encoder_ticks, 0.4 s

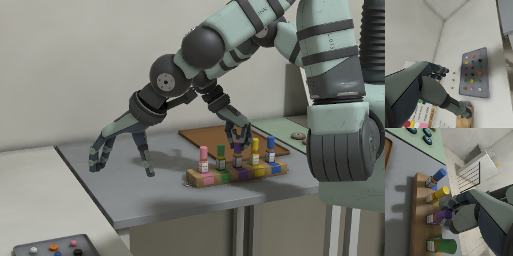R joints 121 10 -3 74 55 -77 117, 441 -375 893, 1 -1 -100, -100 -6 -1, 13, tips 9 26 104, 20 50 105, 6 53 105, -9 34 52. L joints 170 -13 -36 129 -34 -11 -11, 433 288 1053, 0 0 -100, -100 0 0, 81, tips 13 10 103, 18 -89 104, 3 -89 105, -11 -90 102. Torso joints 680. Base. Camera -79 1223 1444, 36 -89 -29, -92 -38 0
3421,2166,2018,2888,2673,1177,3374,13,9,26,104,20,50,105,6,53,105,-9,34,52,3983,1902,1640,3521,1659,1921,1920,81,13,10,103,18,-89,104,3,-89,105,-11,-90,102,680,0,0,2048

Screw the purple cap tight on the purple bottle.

3396,2224,2054,2818,2735,1101,3476,0,18,56,90,18,37,99,4,36,97,-9,35,49,3983,1902,1640,3521,1659,1921,1920,81,13,10,103,18,-89,104,3,-89,105,-11,-90,102,680,0,0,2048
